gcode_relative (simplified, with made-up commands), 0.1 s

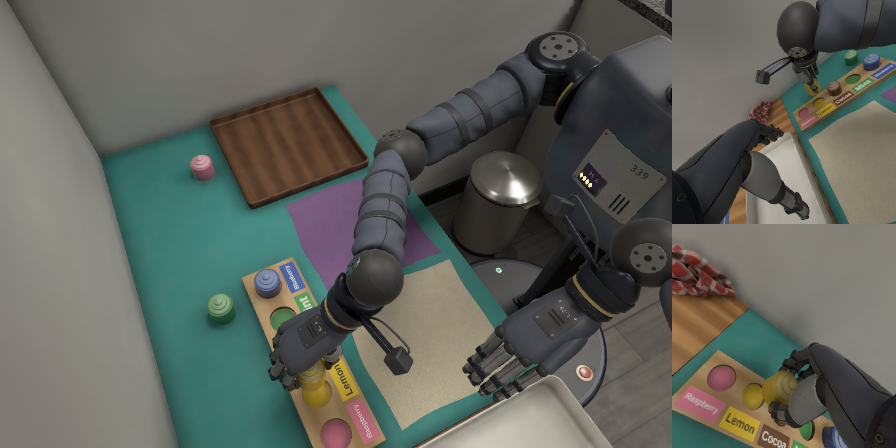R 692 12 112, 0 0 -100, 100 -5 0, 42, tips 14 18 124, 21 75 125, 4 75 125, -13 69 122, -27 71 109. L 456 143 219, 0 0 -100, -100 0 0, 96, tips 15 12 123, 21 -106 124, 4 -106 125, -13 -107 122, -28 -104 102. Base. Camera 768 231 837, -27 -50 -82, -88 47 0

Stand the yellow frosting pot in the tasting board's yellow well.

T1 G91 G1 X-0.2 Y1.3 Z-13.8 A0.0 B0.0 C0.0 S27.5
